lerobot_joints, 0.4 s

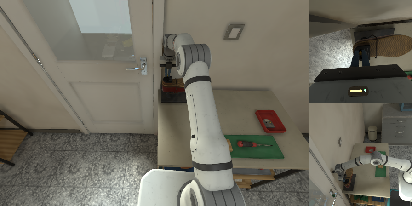R joints -11 57 57 0 66 8, 757 131 206, -1 0 -100, 5 -100 0, 8. Torso joints 594. Base. Head 5 50. Camera 0 156 820, 64 5 -77, 8 -100 0
{"j1.pos": -10.7, "j2.pos": 57.5, "j3.pos": 56.8, "j4.pos": 0.0, "j5.pos": 66.0, "j6.pos": 7.5, "grip.pos": 7, "t1.pos": 593.9, "forward.pos": 0.0, "left.pos": 0.0, "turn_left.pos": 0.0, "pan.pos": 4.6, "tilt.pos": 50.4}

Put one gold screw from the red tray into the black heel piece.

{"j1.pos": -10.7, "j2.pos": 58.2, "j3.pos": 56.8, "j4.pos": 0.0, "j5.pos": 65.3, "j6.pos": 7.5, "grip.pos": 6, "t1.pos": 593.9, "forward.pos": 0.0, "left.pos": 0.0, "turn_left.pos": 0.0, "pan.pos": 4.7, "tilt.pos": 50.3}
